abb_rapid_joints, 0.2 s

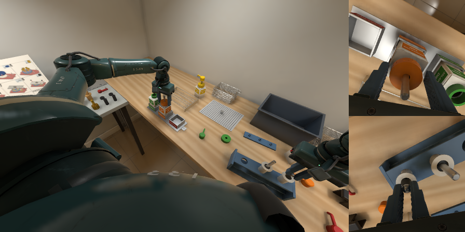R joints 96 51 -108 111 -91 77 -107, 422 -219 124, -1 0 -100, 24 97 0, 13. L joints 85 61 -95 86 -92 80 -152, 495 378 110, 1 0 -100, -3 100 0, 57. Torso joints 471. Base. Camera 96 44 539, 57 38 -73, 55 -83 0
T_ROB_R: MoveAbsJ [96.1,51.4,-107.8,111.4,-90.9,76.9,-106.9], vmax, fine, tool0;
T_ROB_R: g_MoveTo 12.9;
T_ROB_L: MoveAbsJ [85.1,60.7,-95.4,86.3,-91.8,79.7,-152.4], vmax, fine, tool0;
T_ROB_L: g_MoveTo 57.0;
Set_torso [471.2];
Set_base [0.0,0.0,0.0];

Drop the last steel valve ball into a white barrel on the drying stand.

T_ROB_R: MoveAbsJ [94.8,51.2,-108.3,111.1,-92.2,75.8,-106.7], vmax, fine, tool0;
T_ROB_R: g_MoveTo 11.2;
T_ROB_L: MoveAbsJ [84.3,60.7,-94.3,85.9,-91.9,80.2,-126.3], vmax, fine, tool0;
Set_base [0.0,-0.2,0.0];
